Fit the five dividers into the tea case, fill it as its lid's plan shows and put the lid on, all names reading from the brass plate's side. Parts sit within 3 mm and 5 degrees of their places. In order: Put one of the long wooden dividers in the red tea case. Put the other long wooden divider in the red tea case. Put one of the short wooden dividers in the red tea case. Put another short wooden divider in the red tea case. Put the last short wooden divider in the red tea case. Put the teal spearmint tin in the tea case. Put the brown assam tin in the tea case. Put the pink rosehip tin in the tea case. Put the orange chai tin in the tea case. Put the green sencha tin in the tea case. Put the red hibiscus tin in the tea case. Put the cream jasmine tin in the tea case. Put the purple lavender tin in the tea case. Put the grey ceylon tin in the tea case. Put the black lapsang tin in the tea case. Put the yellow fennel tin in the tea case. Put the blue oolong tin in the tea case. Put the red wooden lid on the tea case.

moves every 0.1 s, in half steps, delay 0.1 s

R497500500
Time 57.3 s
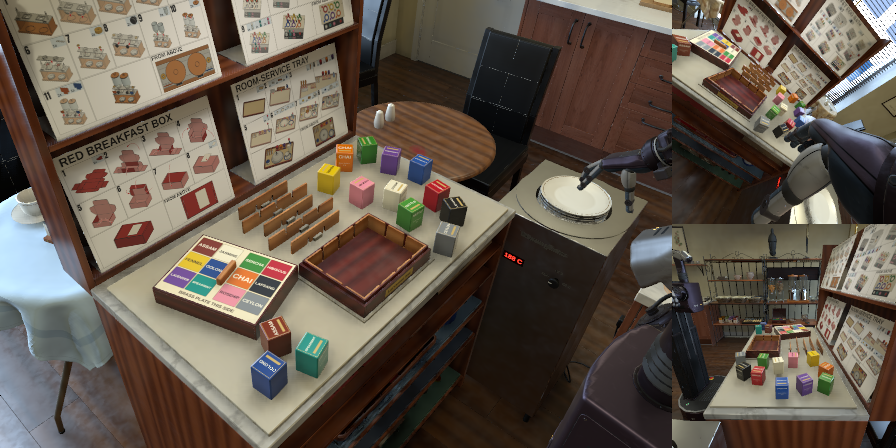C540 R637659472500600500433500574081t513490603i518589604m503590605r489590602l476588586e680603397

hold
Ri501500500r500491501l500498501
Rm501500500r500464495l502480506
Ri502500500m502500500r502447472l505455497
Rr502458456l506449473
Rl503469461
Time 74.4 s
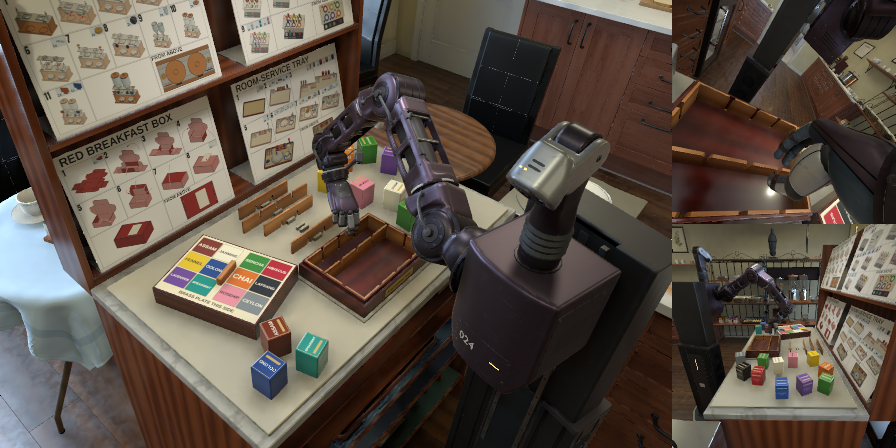C540 R511715514501600497519496402018t513524604i520554605m505555605r492534554l482533548e535626503

R478498521501568501500l500500501
R478498524501568501500l500500501
R478498524501566501500
R476498524501568501500
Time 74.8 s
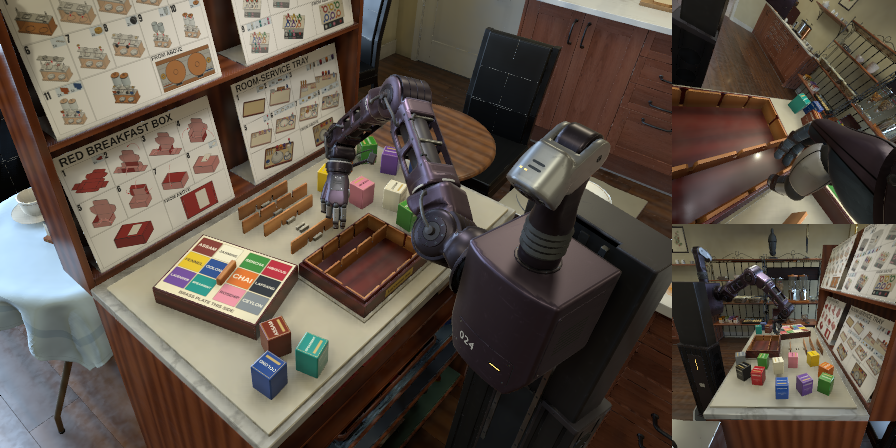C540 R507715518499600497476497403019t513524604i520554605m505555605r492534555l482533550e539626504

R476498524500568500500
R474498525501568499500
R473498526503566500500
R471498528501568501500
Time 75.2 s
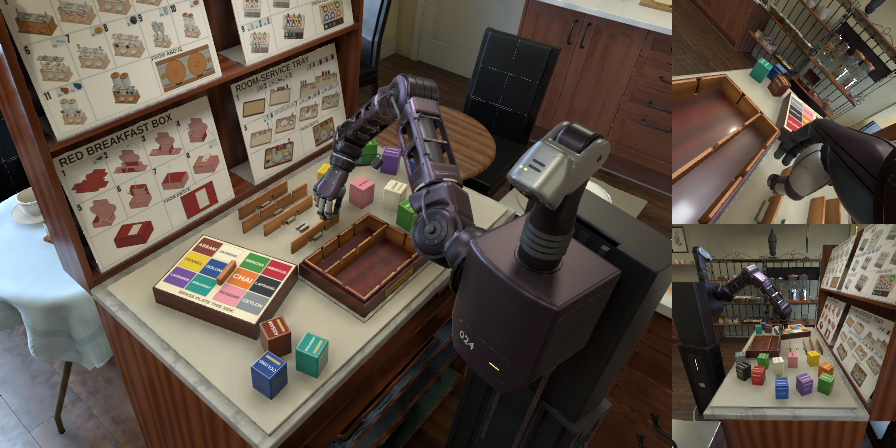C540 R502715524499600498432498426019t513524604i520554605m505555605r492534555l482533550e542625504

R471498528501566501500
R470498532503566500500
R465500533501568499500
R464500535500568500500
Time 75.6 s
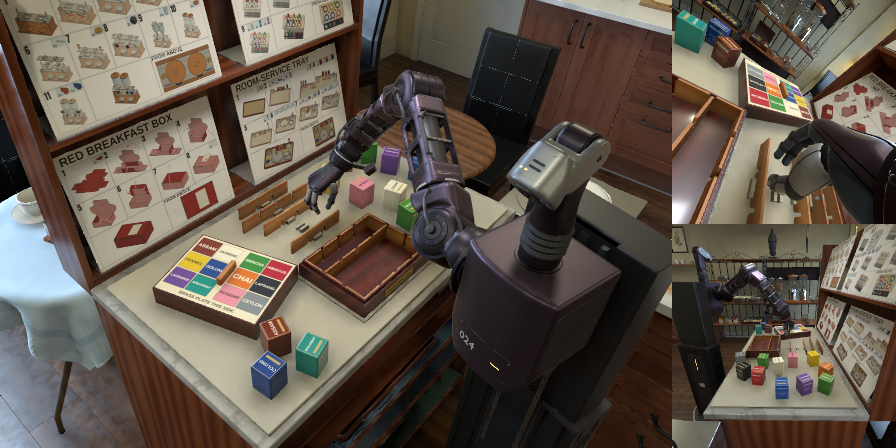C540 R495715531498600500406498467019t513524604i520554605m505555605r492534555l482533550e543624503

R461500538501568501500
R460498542503566500500
R455498546501566499500
R448498553501568499500
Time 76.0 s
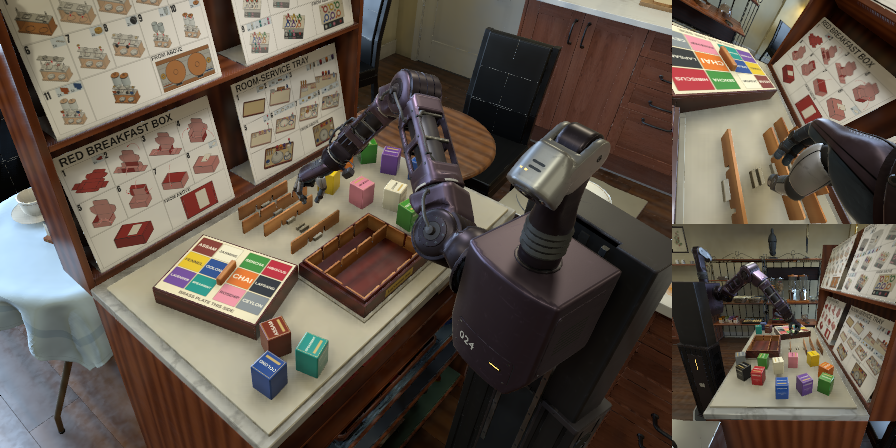C540 R488715541498600500401498516019t513524604i520554605m505555605r492534555l482533550e539623502

R437498564501566499500
R431500572501560499500
R431516570501546499500
R441532560503530500500
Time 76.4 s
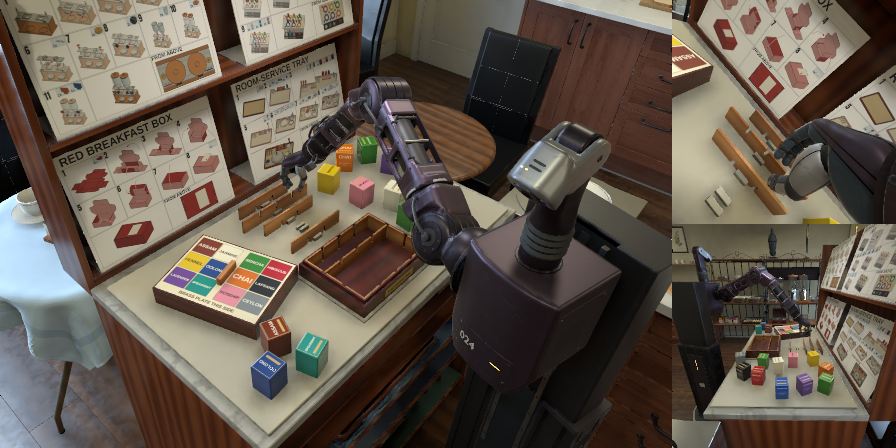C540 R475715555500600500419500558019t513524604i520554605m505555605r492534555l482533550e518630498

R465542536501516501500
R487540513
R499524499
hold
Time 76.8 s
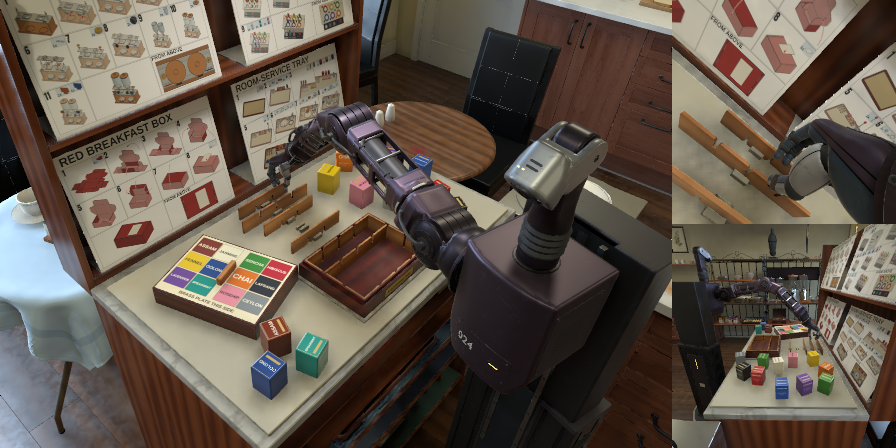C540 R468723562500600500425500567019t513524604i520554605m505555605r492534555l482533550e512641498

hold
R499516496501498499500
R497534497
R497548497
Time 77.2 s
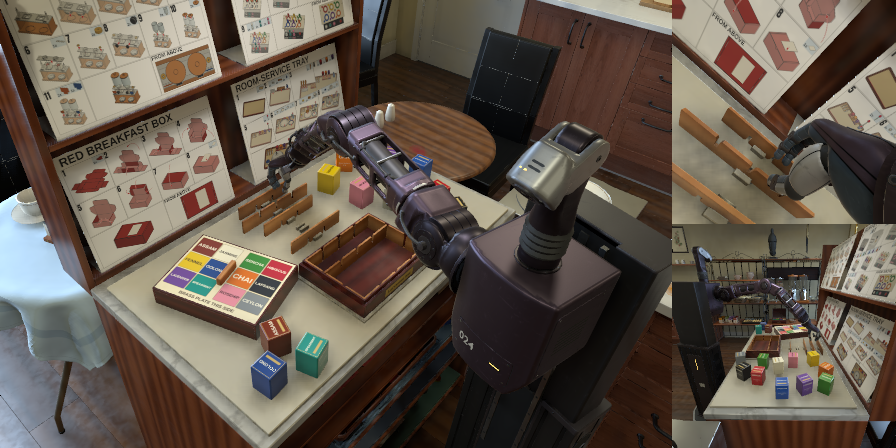C540 R468726562500600500425500566019t513524604i520554605m505555605r492534555l482533550e512645499

R500548497t500504500i500494500m500495500
R501540496
R501528496t500504500i500494500m500495500
R501514496t500504500i500494500m500495500
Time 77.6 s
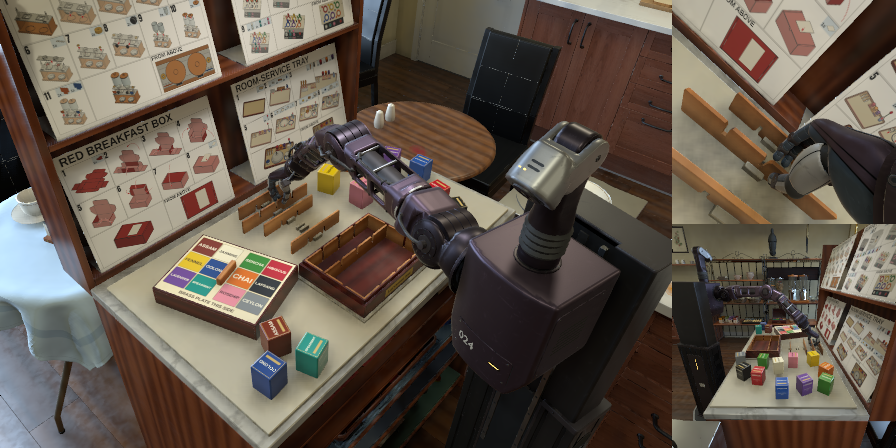C540 R468735562500600500425500566010t513527604i520549606m505550605r492534555l482533550e511653499

Ri500494500m500495500
Rt500504500i499494499m500495500
Rt500504500i499497499m500495500
Rt500505499i499496499m500499499l500500499
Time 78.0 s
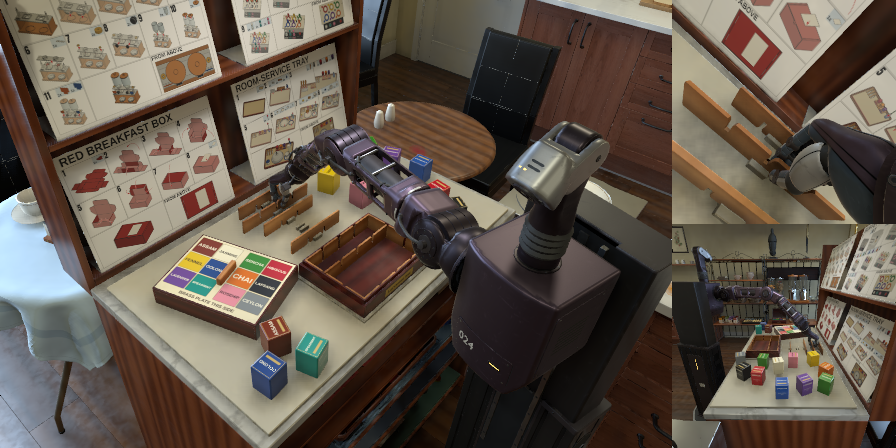C540 R468736562500600501425500566003t513529605i520544606m505545605r492534555l482533550e511653499

Rt501510496i498494498m499497497r500500498l500500498
Rt501515494i498491496m499495496l501500498
Rr500500498l501500498
Ri498491497m500494498r500500498l501500498
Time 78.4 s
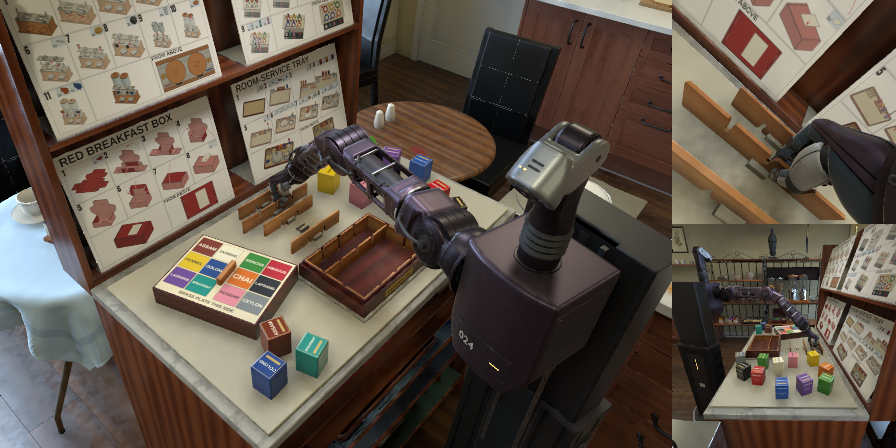C540 R468736562500600501425500566000t513531604i521544606m505544604r492534553l482533549e511653499

Ri497491497r500500498
Rr500500498l500500498
R504498496
Rr499500498l500500498
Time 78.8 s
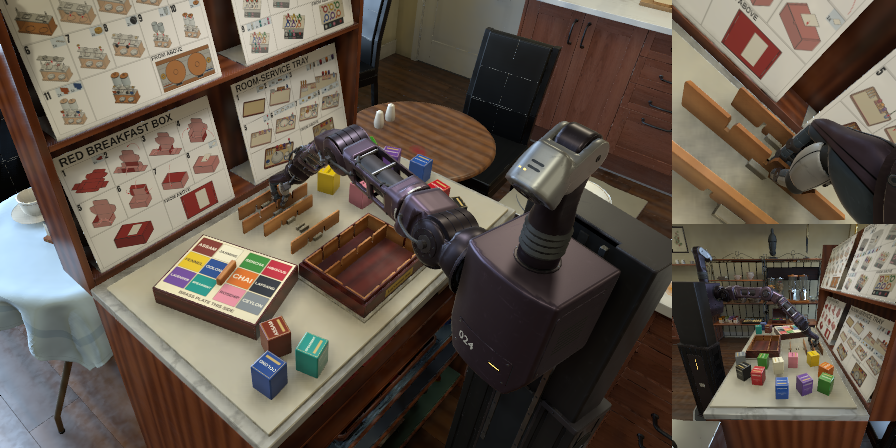C540 R468736562500600501425499566000t513531604i521544606m505544605r492534551l483533546e511653499

hold
Rr500500498l500501498
hold
R503488494
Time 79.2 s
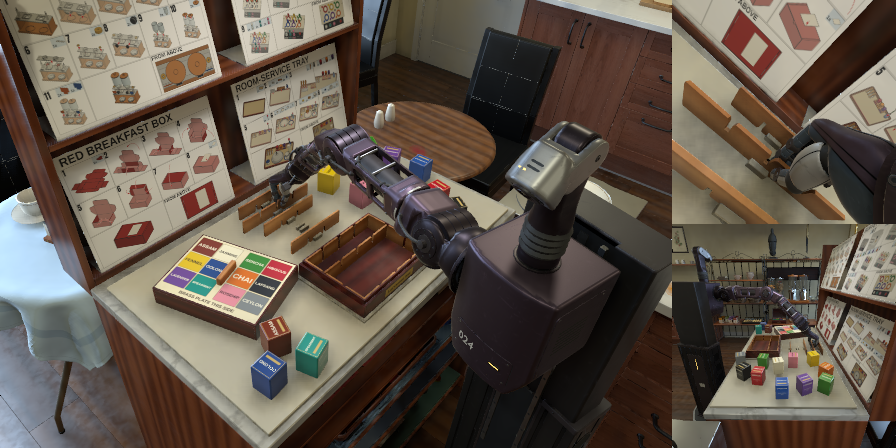C540 R468736562500600501425500566000t513531604i520544606m505544605r492534549l482534544e511653499

R503470494r500501499l500501499
R504446493
R507420490499498499500
R522412473499492499500
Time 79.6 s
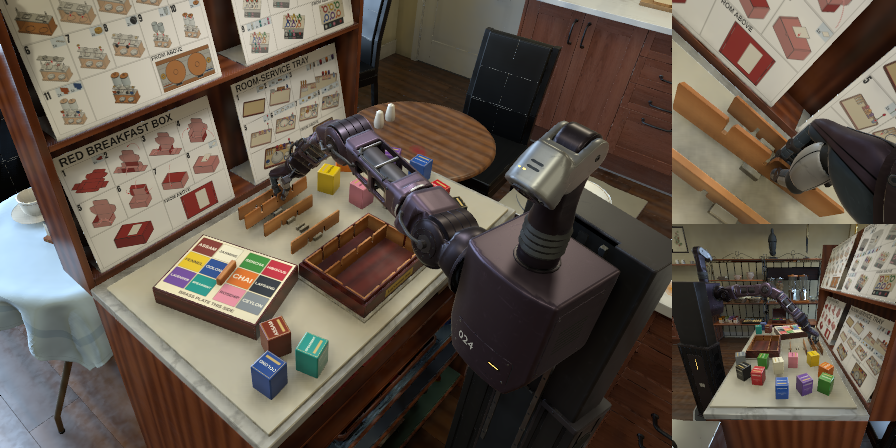C540 R469726561500600501424500565000t512531604i520543606m505544605r492535548l482534543e512643499

R548426446500484500500t502514495r499501499l500501500
R571450423500470500500e603406514
R582474412499452499500e626438521
R581492414499440499500e611468517
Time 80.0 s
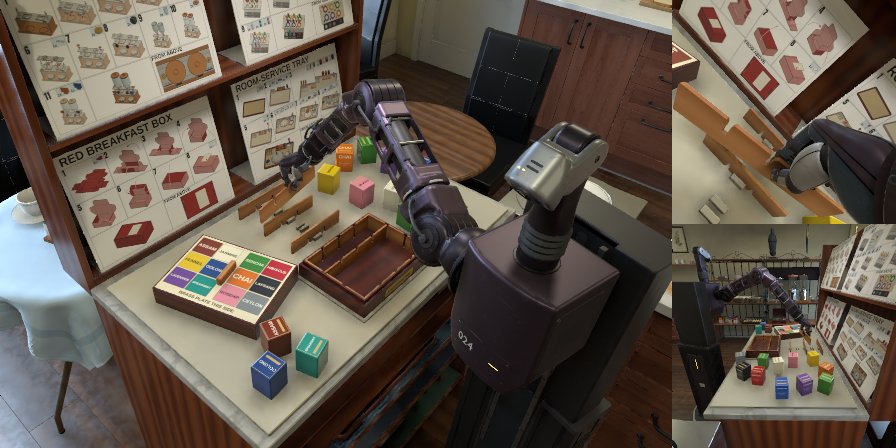C540 R481714548500600501412500548000t513531604i520543606m505544605r491536547l482535543e532623501

R571500421499434499500
R562502426499430499500
R556502434497430497500
R550500443497432497500
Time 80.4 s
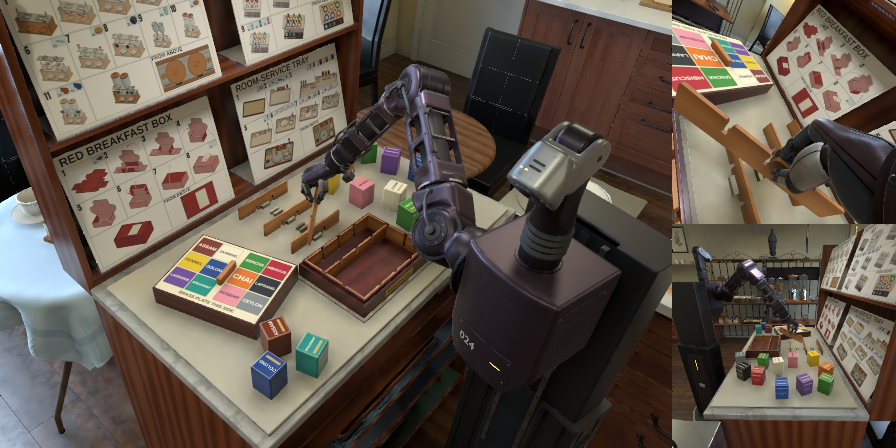C540 R495714533500600502400500502000t513531604i520543606m505544605r491536547l482535543e547620502

R548500446499430499500
R543500450499430499500
R540500453499430499500
R539500457499430499500
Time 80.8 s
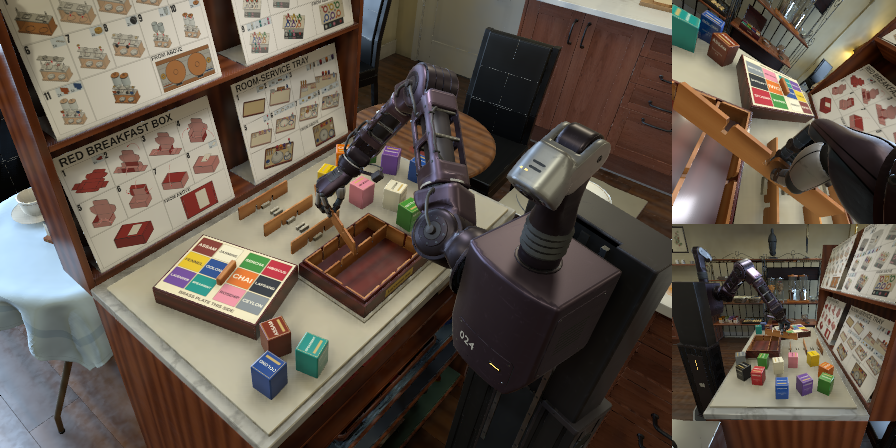C540 R504714523500600501411501454000t513531604i520543606m505544605r491536547l482535543e549619502

R537500458499430499500
R535500461497430497500
R532502461499430499500
R530502462500430497500
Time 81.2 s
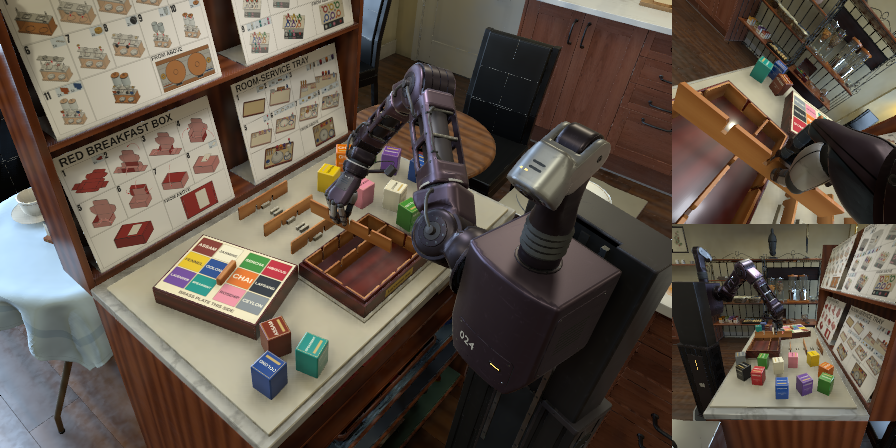C540 R513715514500600501450501413000t513531604i520543606m505544605r491536547l482535543e547620502

R532500464500430497500
R529500464499432499500
R527500465499432499500
R529500467499432499500
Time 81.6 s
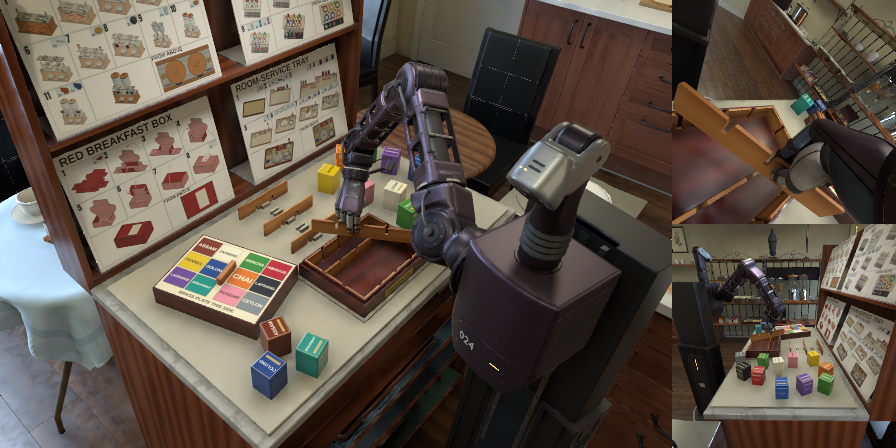C540 R518715508500600501492501400000t513531604i520543606m505544605r491536547l482535543e543618501

R527502468500432497500e483494494
R527504468501432499500
R526504469500432500500
R525506471499434499500
